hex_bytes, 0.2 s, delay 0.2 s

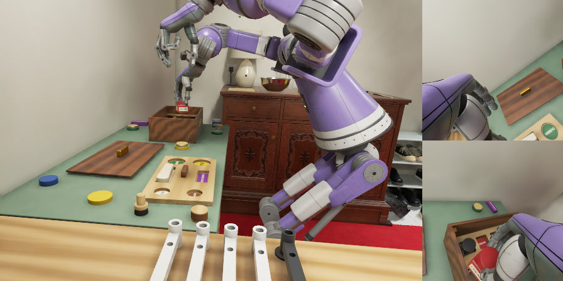R -105 147 1094, -4 100 -7, -57 4 82, 35, tips 15 21 124, 24 71 126, 6 71 125, -10 43 56. L -87 0 750, 0 100 0, 99 0 -12, 45, tips 15 -9 125, 21 -71 127, 4 -67 126, -10 -40 66. Base. Camera 1072, 1 27 96, 100 -4 0

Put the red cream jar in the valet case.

8459BF89080183C96CCB8800800800800800800800800800800800800800800800800800800894800800800800800800800800800800800800800800800
